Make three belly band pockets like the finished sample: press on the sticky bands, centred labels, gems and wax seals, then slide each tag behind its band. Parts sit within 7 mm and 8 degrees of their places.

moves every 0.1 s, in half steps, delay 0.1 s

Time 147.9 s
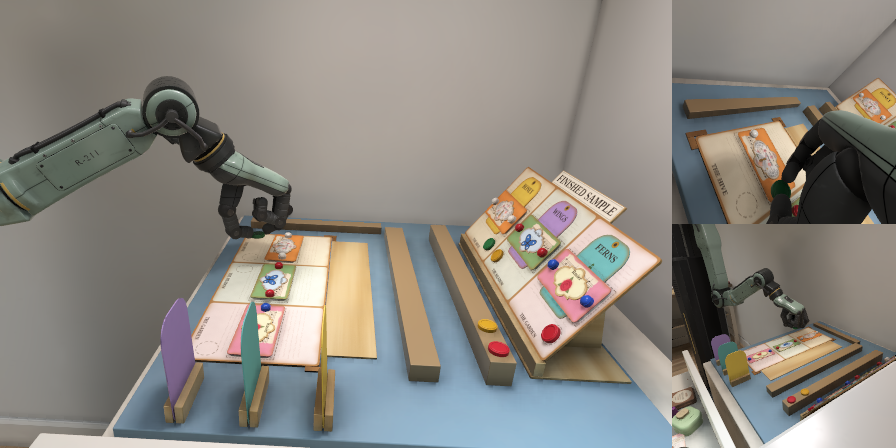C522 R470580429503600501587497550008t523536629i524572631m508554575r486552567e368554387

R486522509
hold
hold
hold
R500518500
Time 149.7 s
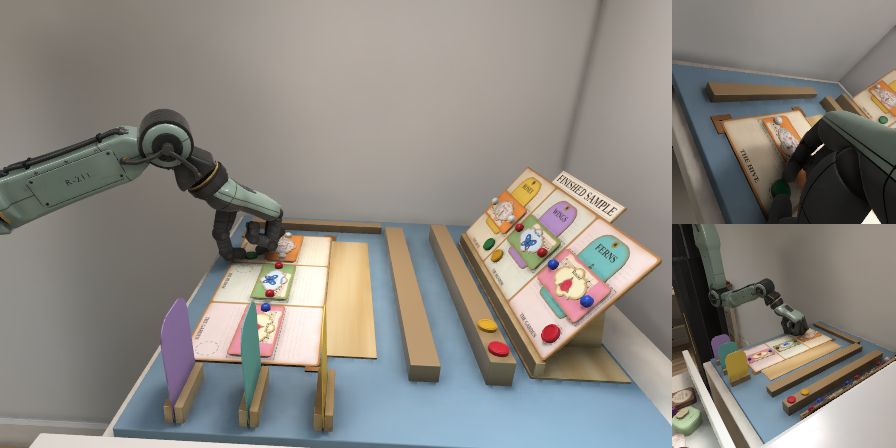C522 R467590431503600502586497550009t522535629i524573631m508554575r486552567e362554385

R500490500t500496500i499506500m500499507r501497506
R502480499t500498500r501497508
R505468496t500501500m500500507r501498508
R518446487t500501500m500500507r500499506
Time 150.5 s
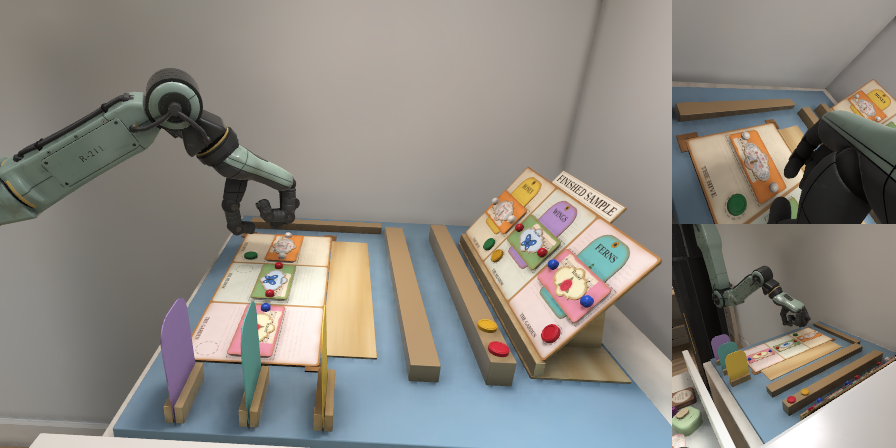C522 R477574424503600502586496550013t522533629i523579631m508552588r487548579e377553388

R586496438
R586500438
R585498436
R587498435
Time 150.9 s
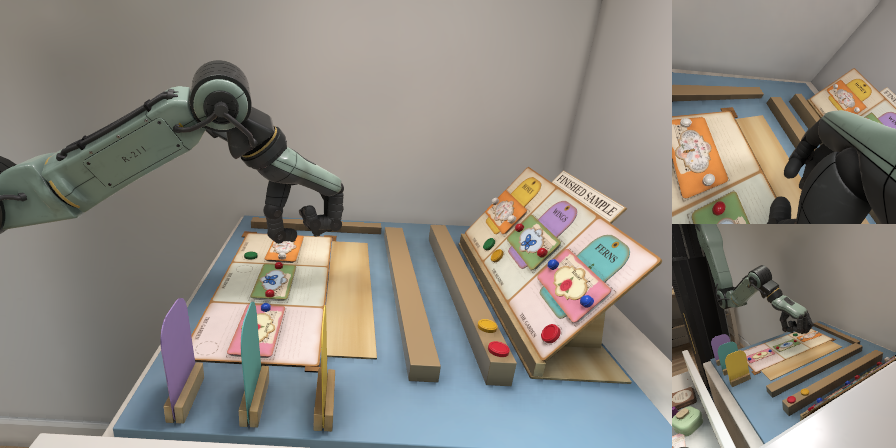C522 R496573410502600502586497550014t522533629i523579631m508552589r487548580e394549386

R588500437
R586500438
R586500438
R587500435
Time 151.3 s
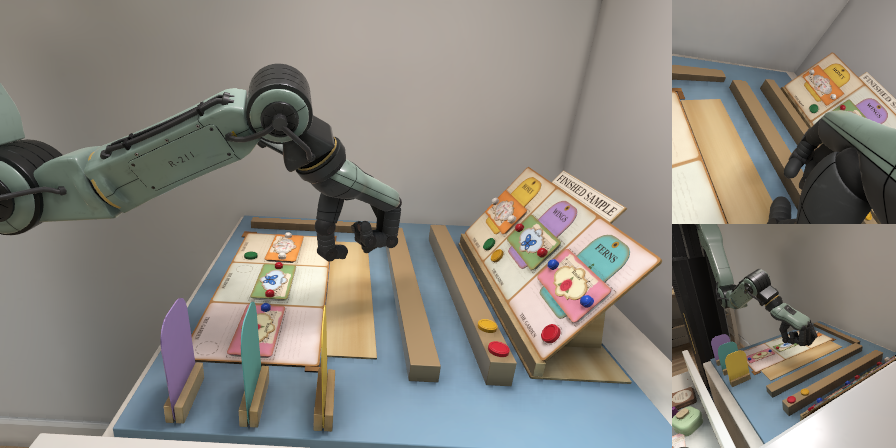C522 R513573398502600502586497550014t522533629i523579631m508552589r487548580e407544383

R586500438
R584500439
R583500442
R573500448
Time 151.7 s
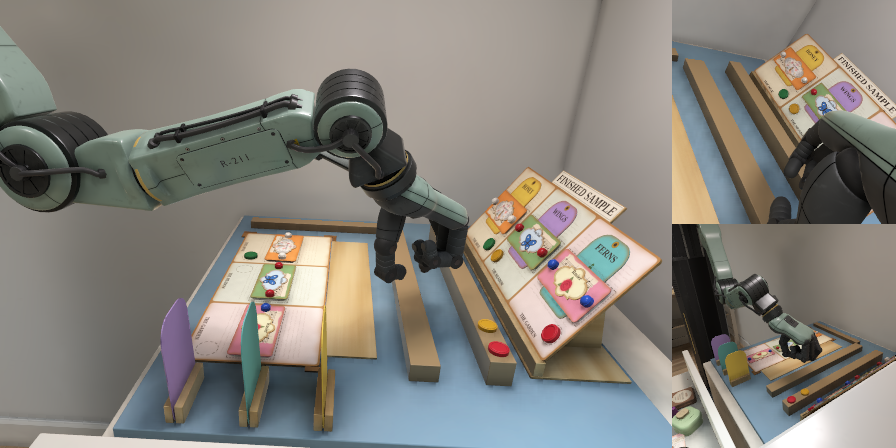C522 R532573384502600502586497550014t522533629i523579631m508552589r487548580e424533376

R563502455
R557504461
R550506466
R542510472
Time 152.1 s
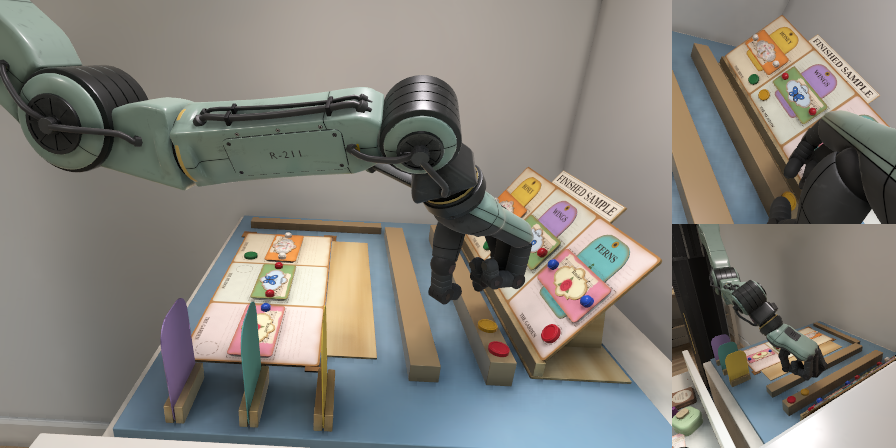C522 R547573374502600502586497550014t522533629i523579631m508552589r487548580e438519370

R532512479
R515506491
R504502500
hold
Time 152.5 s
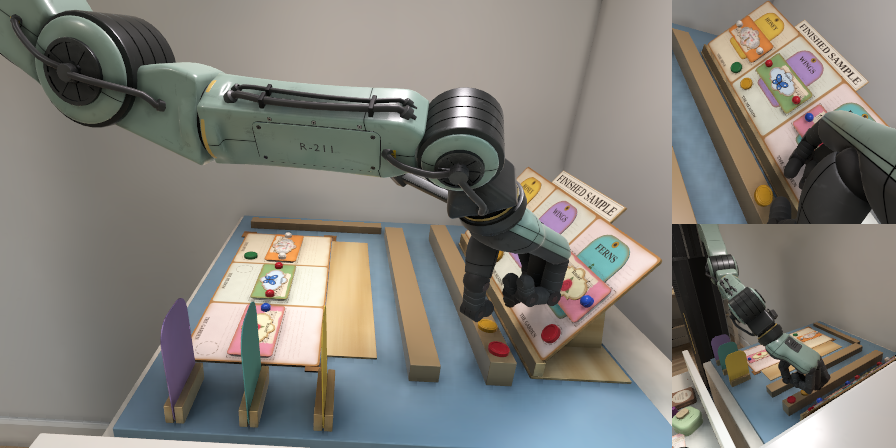C522 R554575369502600502586497550014t522533629i523579631m508552589r487548580e446508367

hold
hold
R496522506
R492540510
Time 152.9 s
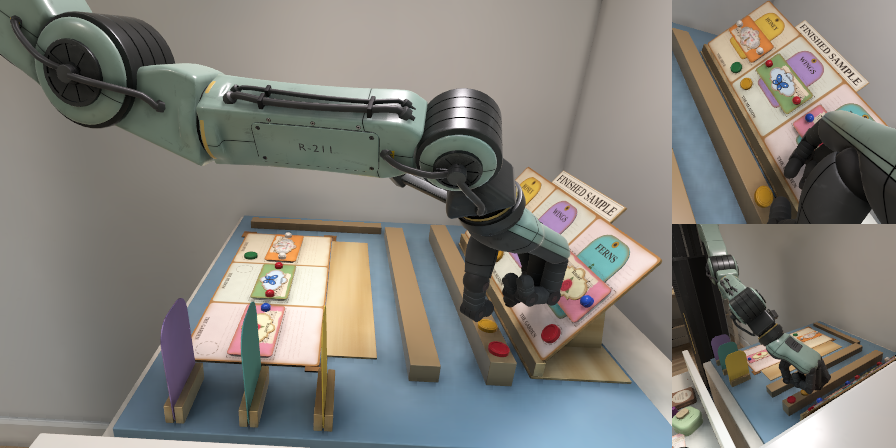C522 R554575369503600502586497550014t522533629i523579631m508552589r487548580e445509367

R493538508
R497522503
hold
R499502498
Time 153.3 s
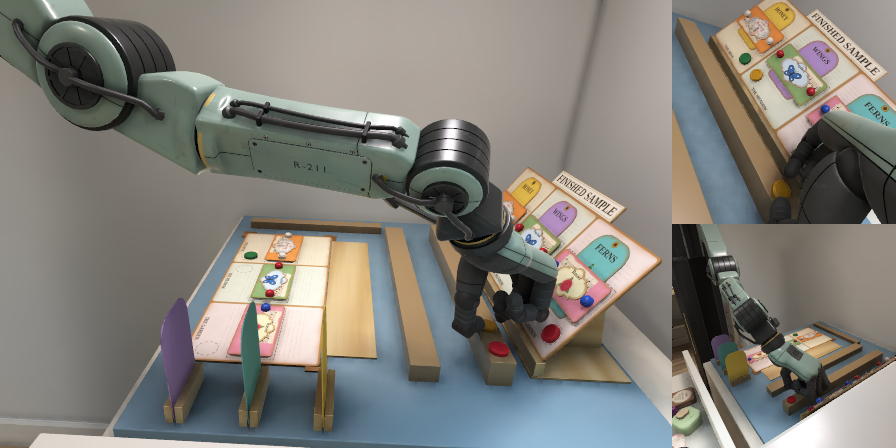C522 R553583370503600502586497550014t522533629i523579631m508552589r487548580e445509368

hold
R500500500
Rt500502500i500498500
Rt500505500i501494500
hold
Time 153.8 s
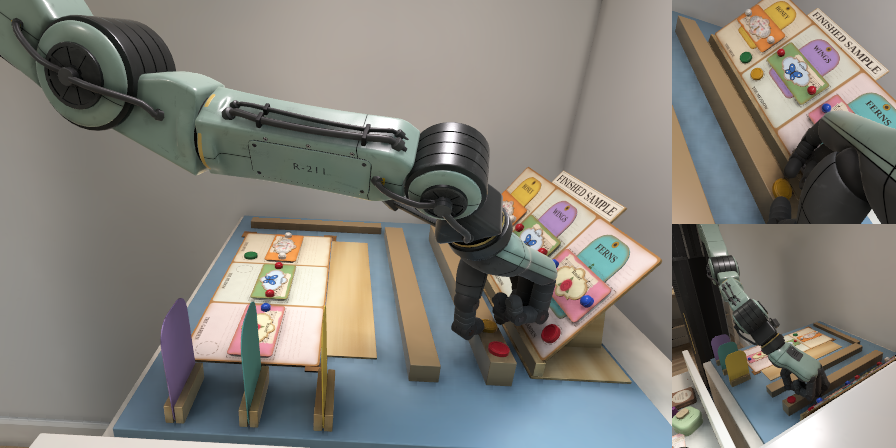C522 R553583370503600502587497550012t522534629i523579631m508552589r487548580e445509367

Ri501494500
Rt500497500i501494500
Rt500499499i500497498
Rt500503498i500495497m500500497r500500497
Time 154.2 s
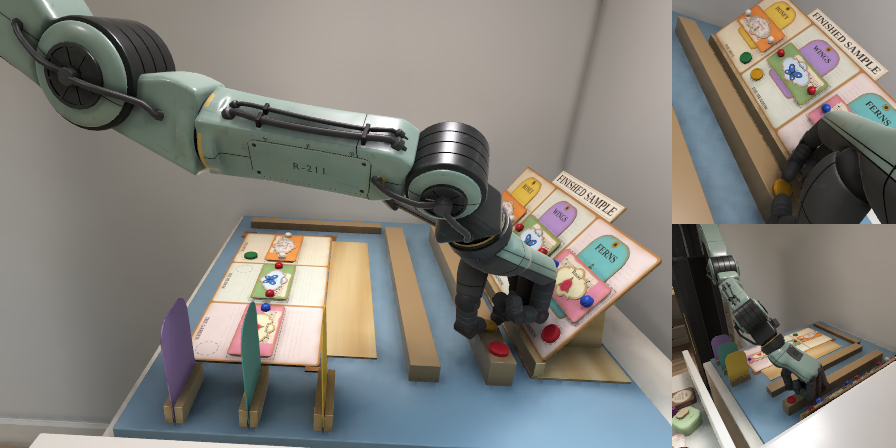C522 R553582370503600502587496550008t522536629i524573632m508552589r487548580e445509368

Rt501506497i501494495m500500496r500500496
hold
Rt501507497i502492496m500500496r500500497
Rt500507497i501492497m500500496r500500497
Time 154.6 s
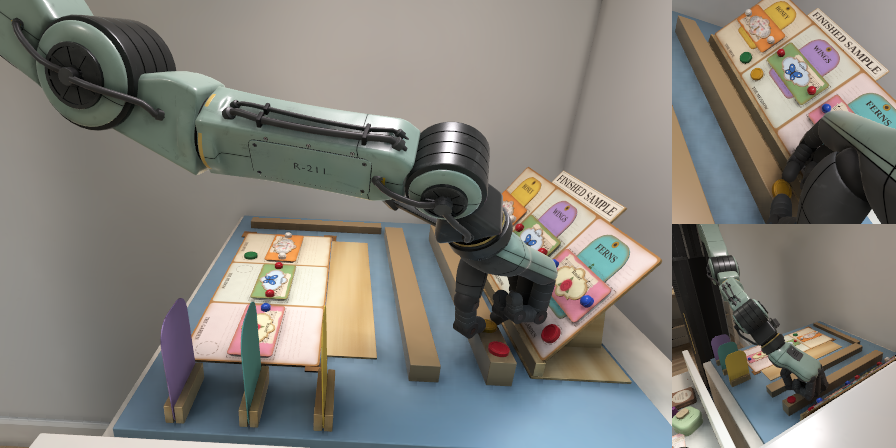C522 R553583370503600502587497550007t523536628i524573630m508553586r487548576e445509368

R497496499m500500496r500500497
R493490499m500500496r500501497
R485480505m500500496r500501497
R474470514
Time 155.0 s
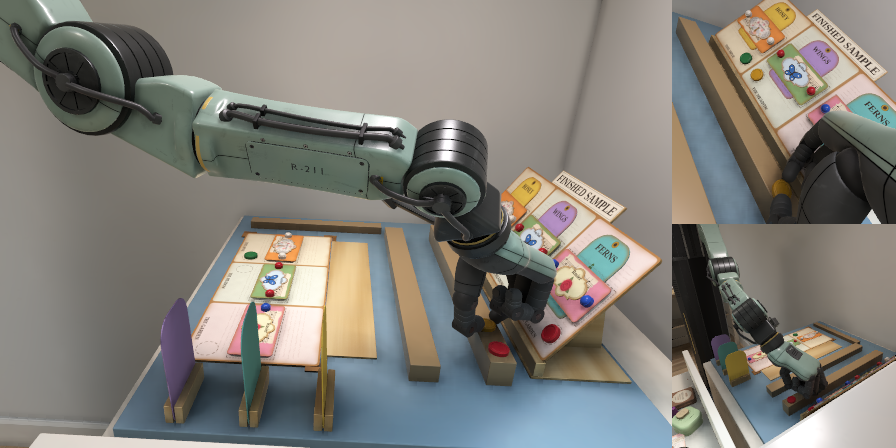C522 R552581370503600502587497550007t523536629i524573631m508553580r487549572e442513368

R460472523m500501497r500501497
R452480529
R449486532
R440490537r500502499
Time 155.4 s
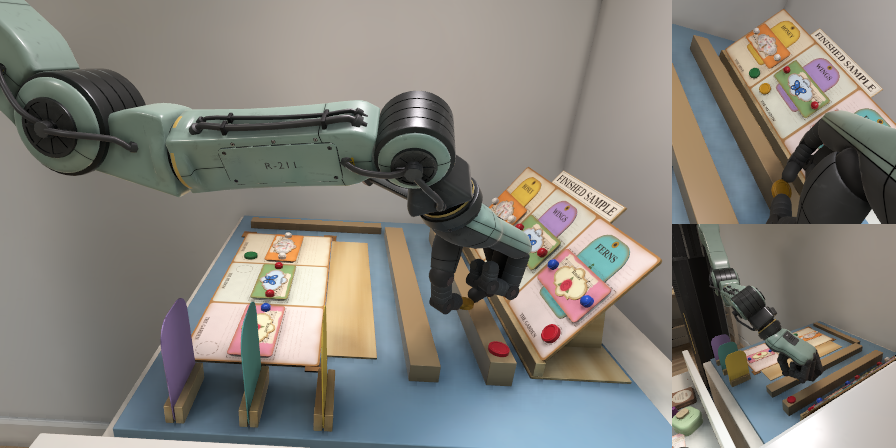C522 R543576375503600502587496550008t523536629i524573631m508554576r487550569e431526372

R428496544
R417500549
R410502553
R407502556
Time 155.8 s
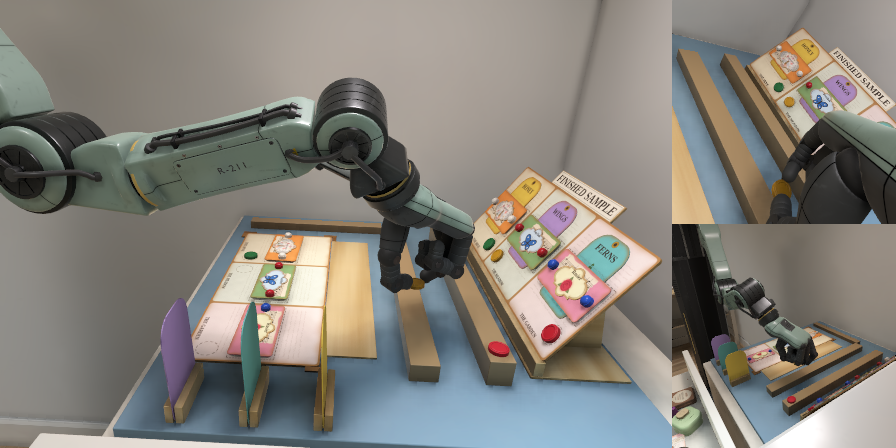C522 R529574383504600502587496550008t523536629i524573631m508554576r487552568e420536376

R407502556
R407502556
R407502556
R407502556
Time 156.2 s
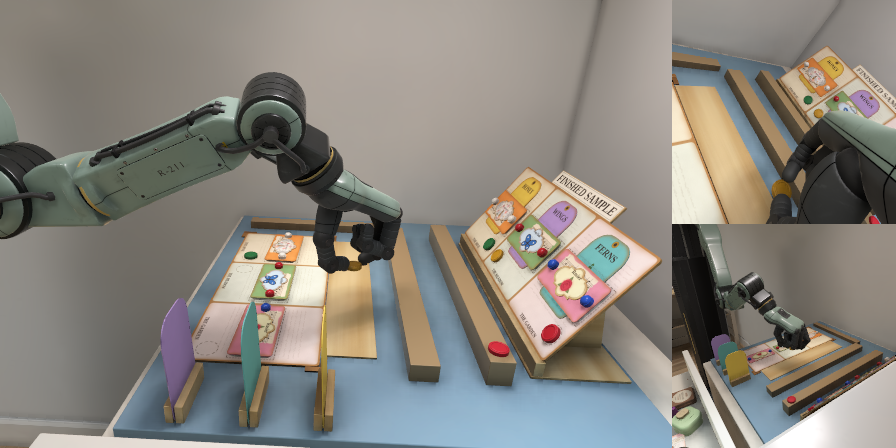C522 R506575397504600502587496550008t523536629i524573631m508554576r487552568e397548383

R407502556
R408500558
R407502556
R412508552
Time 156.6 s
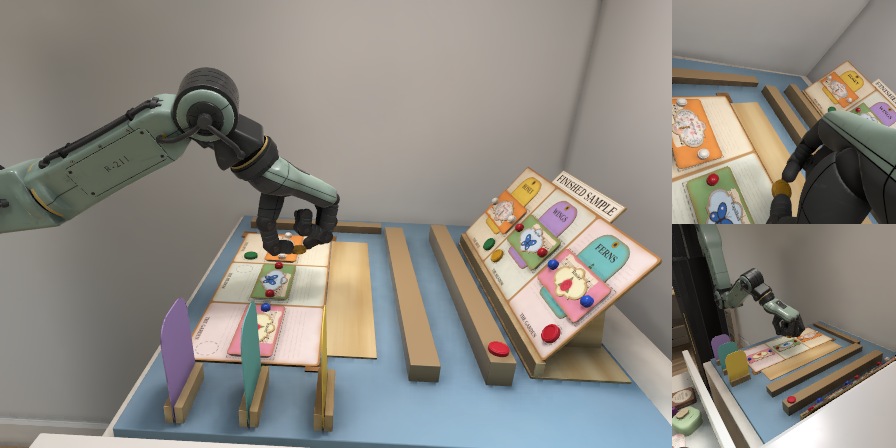C522 R488574407504600501587496550008t523536629i524573631m508554576r487552568e383552386

R424522546
R440536537
R454546528
R471540518
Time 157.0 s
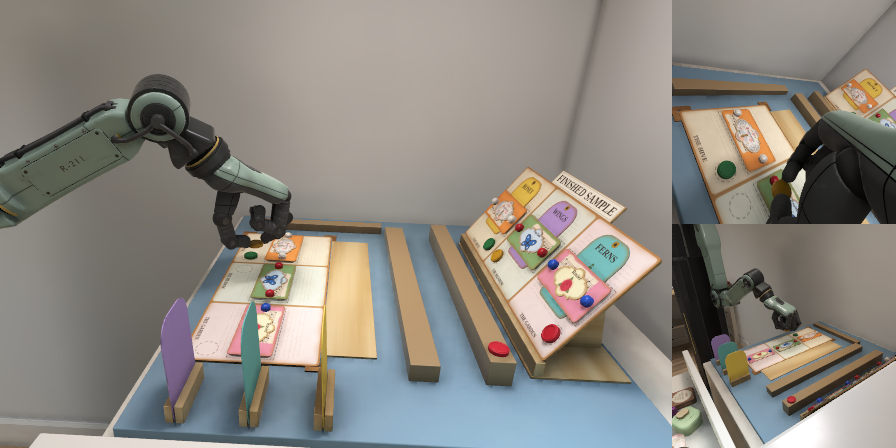C522 R471579417503600501587497550008t523536629i524573631m508554576r487552568e366554386

R486520509
R496504502
hold
hold
R500518500
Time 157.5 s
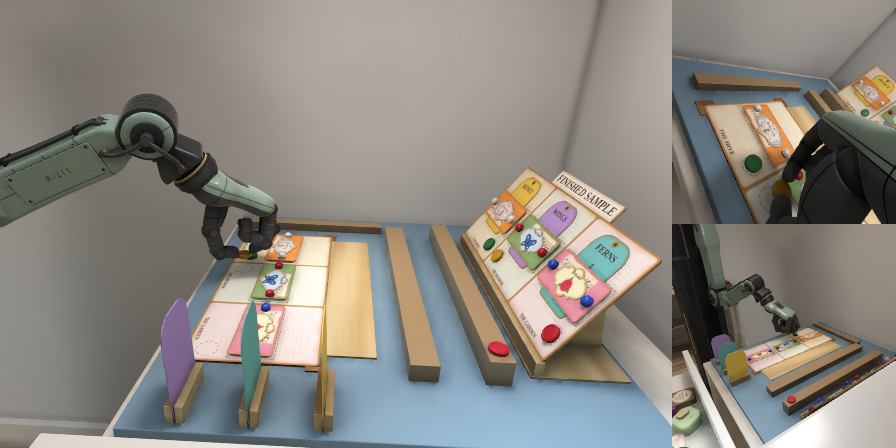C522 R467584419503600502586497550008t523536629i524573631m508554576r487552568e360554385

R500536500
R498534501
R500520500
R500510500
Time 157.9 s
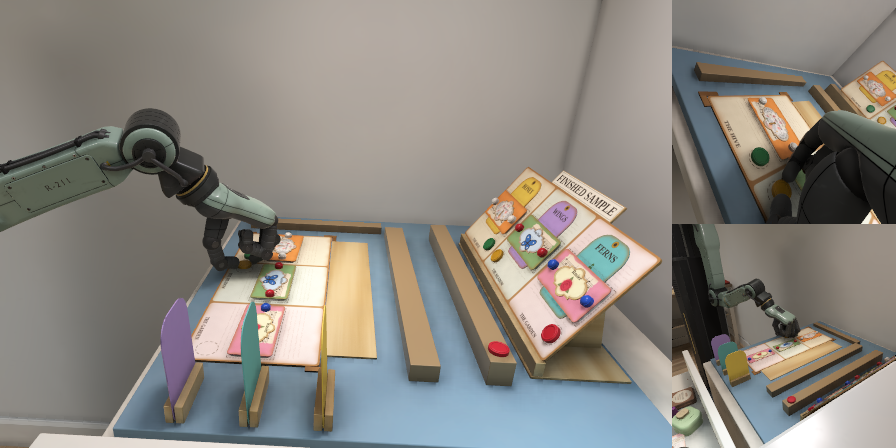C522 R466590420503600502586497550008t523536629i524573631m508554576r487552568e359554385

hold
hold
R500500500t500504498i501496498
Rt500500501i500499500
R500498500t500499500i500501500
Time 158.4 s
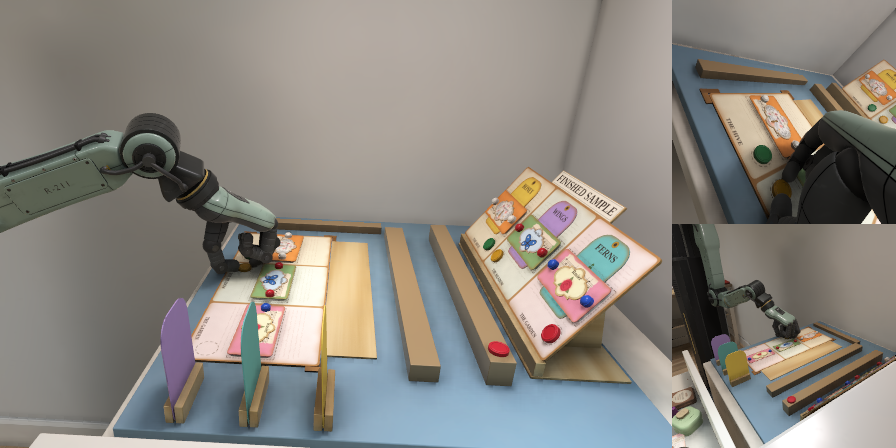C522 R467590420503600502586497550008t523536629i524573631m508554576r487552568e359554385

R500496500
R500494500t500498500i500502500
R500490500t500497500i499505500m500499504r500498503
R502480499i499505500m500499508r500499506
